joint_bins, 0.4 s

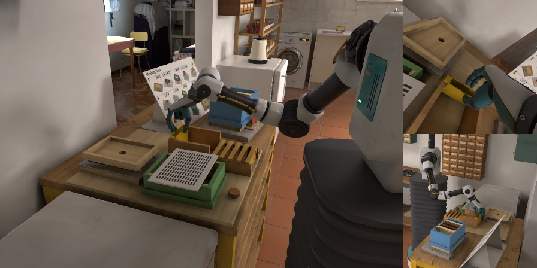R joints 19 33 93 25 -76 14, 524 -440 113, 0 0 -100, 98 -21 0, 27, tips 15 26 124, 24 68 125, 6 68 125, -10 40 66, -21 39 60. Torso joints 434. Base. Camera 304 577 572, 12 -90 -42, -99 -14 1

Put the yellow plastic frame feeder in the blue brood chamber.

128 128 128 128 128 128 44 128 132 128 128 124 128 128 124 128 128 128 128 128 128 128 128 128 128 128
